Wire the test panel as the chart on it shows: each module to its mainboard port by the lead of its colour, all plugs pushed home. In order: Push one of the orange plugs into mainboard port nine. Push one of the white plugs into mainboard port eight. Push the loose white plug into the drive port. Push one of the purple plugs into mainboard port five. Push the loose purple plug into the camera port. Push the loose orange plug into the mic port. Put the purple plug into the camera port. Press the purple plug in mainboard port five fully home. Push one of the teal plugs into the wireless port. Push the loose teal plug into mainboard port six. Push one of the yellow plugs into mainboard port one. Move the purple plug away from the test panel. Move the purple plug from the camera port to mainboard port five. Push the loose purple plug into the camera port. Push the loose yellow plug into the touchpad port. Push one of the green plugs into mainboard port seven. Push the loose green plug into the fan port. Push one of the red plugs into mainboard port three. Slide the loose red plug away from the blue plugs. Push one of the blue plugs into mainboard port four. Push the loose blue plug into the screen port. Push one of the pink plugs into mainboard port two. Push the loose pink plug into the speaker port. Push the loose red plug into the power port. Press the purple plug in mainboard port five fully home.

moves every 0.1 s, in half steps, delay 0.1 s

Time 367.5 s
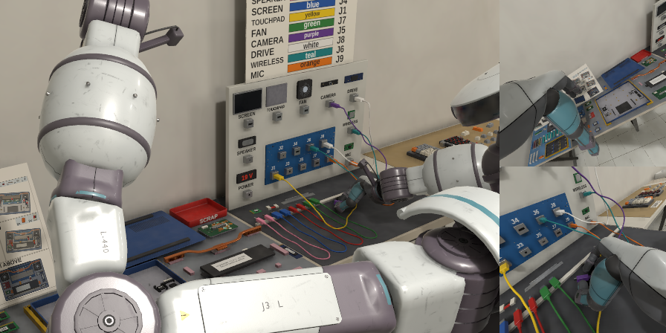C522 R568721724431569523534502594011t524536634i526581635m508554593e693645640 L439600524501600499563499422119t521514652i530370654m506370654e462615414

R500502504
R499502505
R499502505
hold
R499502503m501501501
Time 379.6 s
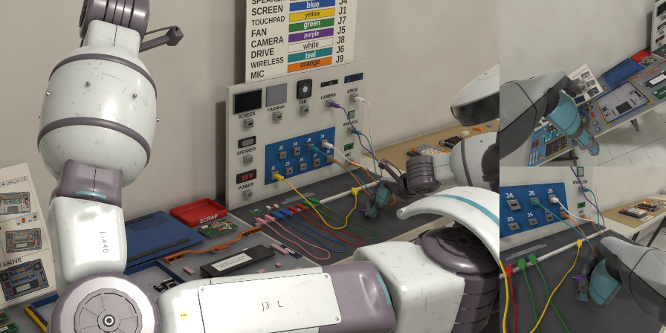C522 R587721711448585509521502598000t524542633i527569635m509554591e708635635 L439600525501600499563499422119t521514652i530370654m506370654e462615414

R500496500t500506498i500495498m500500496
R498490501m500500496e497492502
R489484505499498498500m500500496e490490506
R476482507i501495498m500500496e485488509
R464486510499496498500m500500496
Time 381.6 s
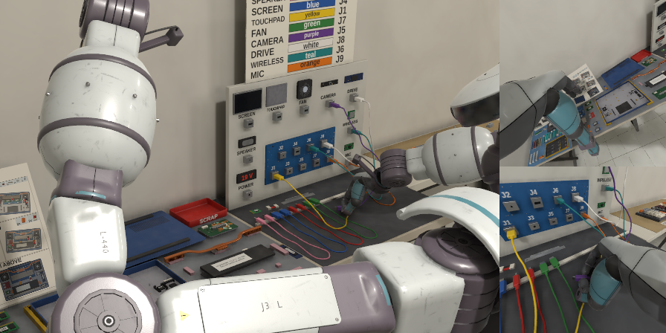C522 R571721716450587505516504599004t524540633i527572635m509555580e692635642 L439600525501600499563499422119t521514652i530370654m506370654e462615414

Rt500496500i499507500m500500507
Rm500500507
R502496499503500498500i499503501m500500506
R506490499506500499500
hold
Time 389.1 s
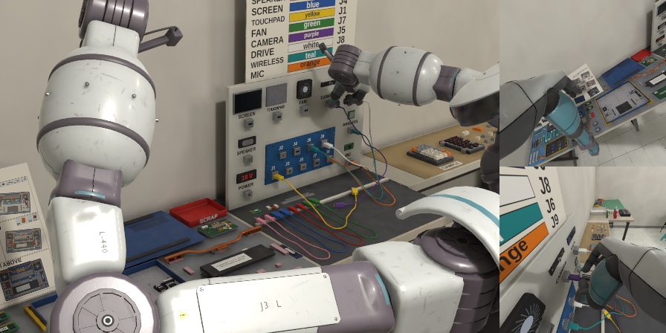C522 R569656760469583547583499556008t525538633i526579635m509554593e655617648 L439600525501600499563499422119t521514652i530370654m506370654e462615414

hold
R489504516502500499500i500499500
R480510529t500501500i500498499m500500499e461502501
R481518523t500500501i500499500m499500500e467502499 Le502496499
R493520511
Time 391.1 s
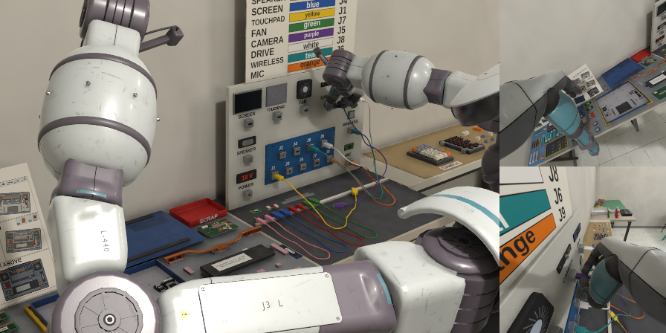C522 R566659764469582548583498556000t524543632i527571635m509554589e648618648 L439600525501600499563499422119t521514652i530370654m506370654e462615414

Rm500500496
Rm500500496
Rm500500496
hold
Rm500500496
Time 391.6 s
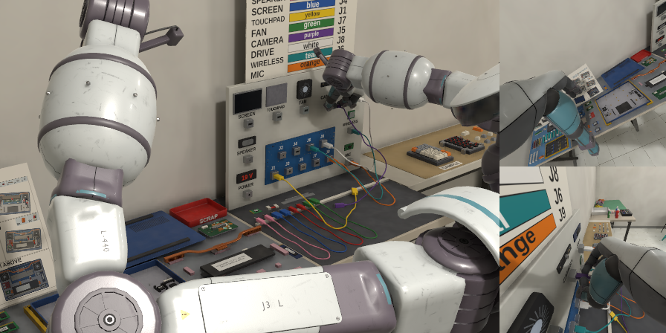C522 R566659764469582548583498556000t524543632i527571635m509554583e648618648 L439600525501600499563499422119t521514652i530370654m506370654e462615414

hold
hold
R501500497m500502498
R501500495
R505500492
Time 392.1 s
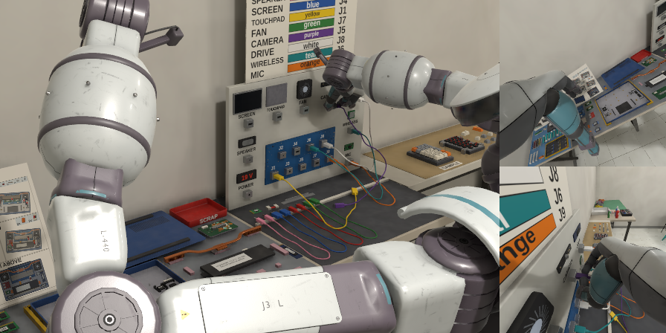C522 R566659764469582548583498556000t525544632i527571635m509556578e648618648 L439600525501600499563499422119t521514652i530370654m506370654e462615414

R508500490
R509498488
R511496484
R515496482
R514498484501500502500
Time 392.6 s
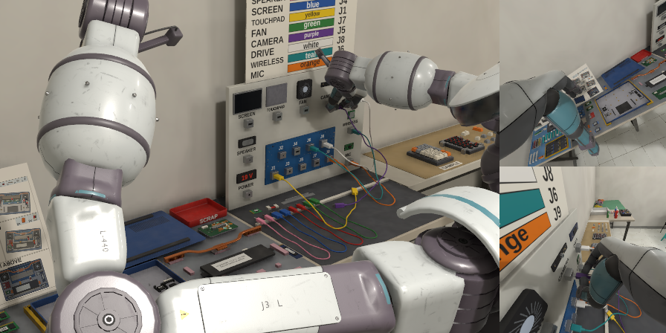C522 R568659762469582548583498556000t524544633i527571635m509556578e651618648 L439600525501600499563499422119t521514652i530370654m506370654e462615414

R506502491
hold
hold
R500500500
hold
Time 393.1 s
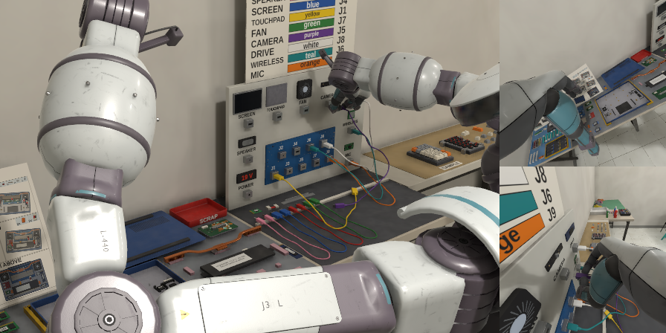C522 R569659760469582548583499556000t524544633i527571635m509556578e655618648 L439600525501600499563499422119t521514652i530370654m506370654e462615414

hold
hold
R503500501
hold
R500498500
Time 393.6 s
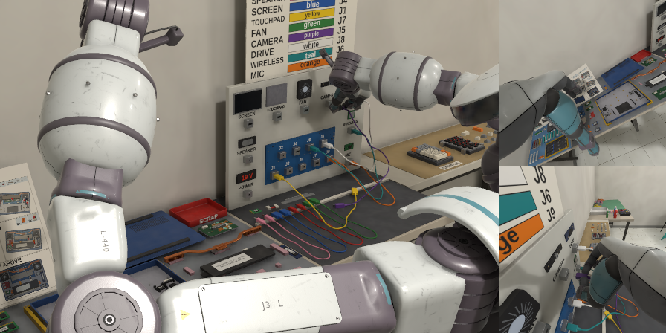C522 R570659760469582548583499556000t524544633i527571635m509556578e655618648 L439600525501600499563499422119t521514652i530370654m506370654e462615414

hold
hold
R503500498
R515494493
R528484488
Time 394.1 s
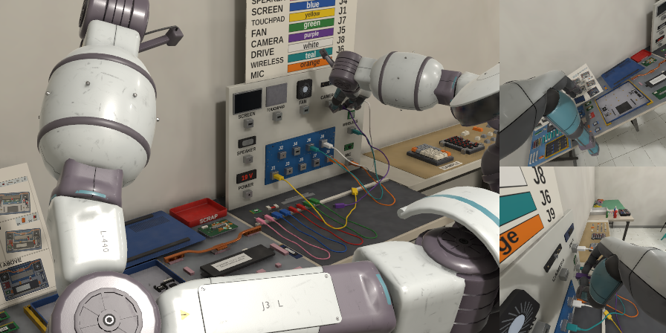C522 R570659760469582548583499556000t524544633i527571635m509556578e655618648 L439600525501600499563499422119t521514652i530370654m506370654e462615414

R533472485e540482497
R536462485
R536452485i502488494
R533444489
R528436492
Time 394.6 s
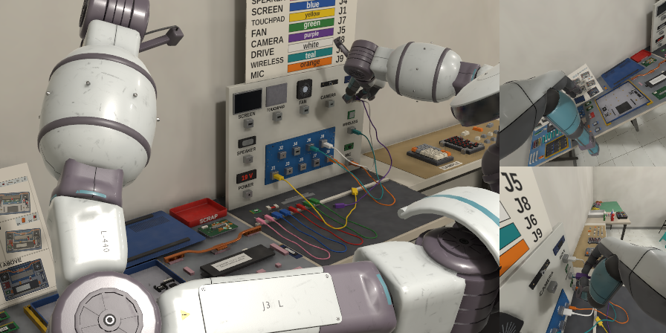C522 R580649756469582549583499556000t524544632i527571635m509556578e666614648 L439600524501600499563499422119t521514652i530370654m506370654e462615414

R526428493e519468493 Le500498500
R522424494e513466494
R520418495e510468494
R517416497e503466493
R513414499e497466495
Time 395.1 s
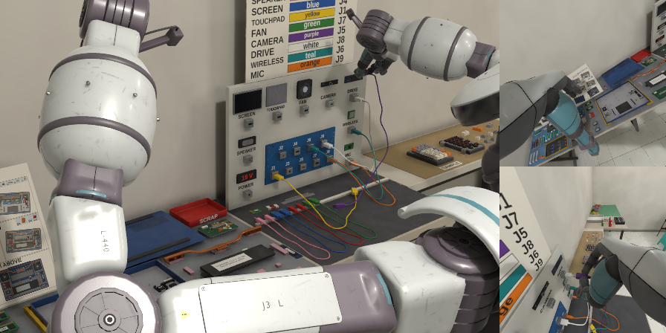C522 R586628754468582548583499556000t524544632i527571635m509556578e671607646 L439600524501600499563499423119t521514652i530370654m506370654e462615414

R512416500e492468495
R509412499e490462495
R508418498e485468495
R504414500e481462493
R504418500
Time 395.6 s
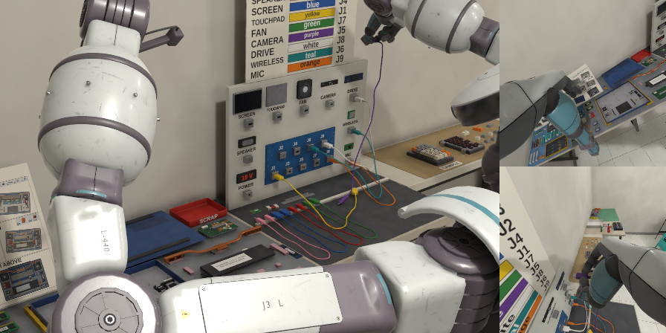C522 R589605754468582548583499556000t524544632i527571635m509556578e669598644 L440600524501600499563499423119t521514652i530370654m506370654e462615414

R503422501
R500426500
R503432501
R502438499e479466492
R502444499e480464491
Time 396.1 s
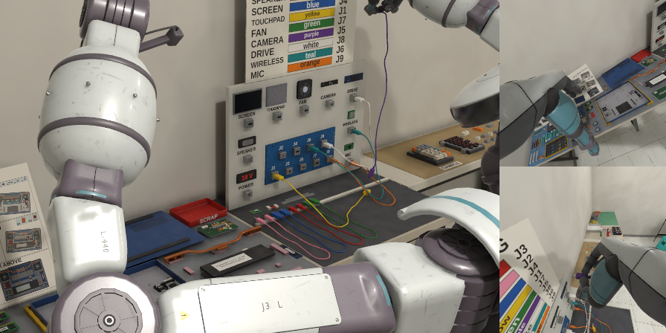C522 R590585754469582548583499556000t524544632i527571635m509556578e663588643 L439600525501600499563499422119t521514652i530370654m506370654e462615414

R500450500
R500462500
R498478501
hold
hold
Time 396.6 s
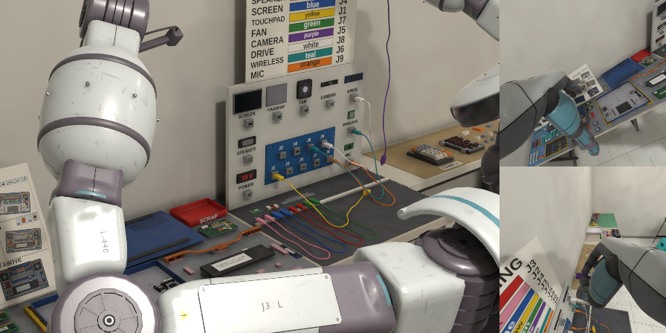C522 R589575754469582548583499556000t524544632i527571635m509556578e658582641 L439600524501600499563499422119t521514652i530370654m506370654e462615414

hold
hold
hold
hold
hold
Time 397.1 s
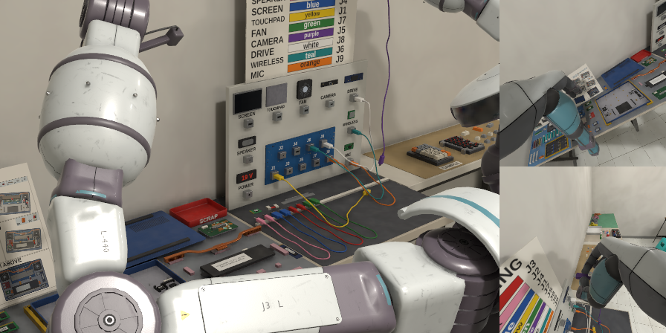C522 R590575754469582548583499556000t524544632i527571635m509556578e658582641 L439600524501600499563499422119t521514652i530370654m506370654e462615414

hold
hold
hold
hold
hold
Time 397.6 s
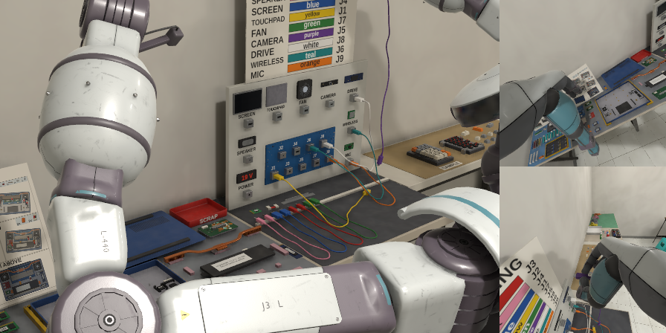C522 R590575754469582548583499556000t524544632i527571635m509556578e658582641 L439600525501600499563499422119t521514652i530370654m506370654e462615414

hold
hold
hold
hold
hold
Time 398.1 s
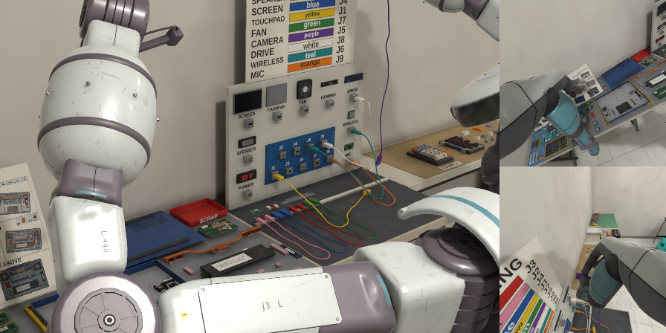C522 R590575754469582548583499556000t524544632i527571635m509556578e658582641 L439600525501600499563499422119t521514652i530370654m506370654e462615414

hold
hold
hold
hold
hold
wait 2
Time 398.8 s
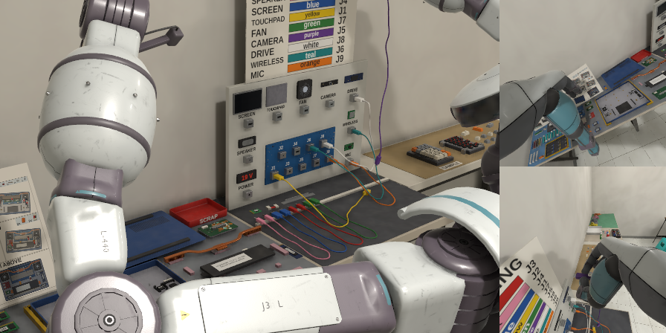C522 R590575754469582548583499556000t524544632i527571635m509556578e658582641 L439600525501600499563499422119t521514652i530370654m506370654e462615414

R484500493
R467500487
R458500485
R458502485
R460504484
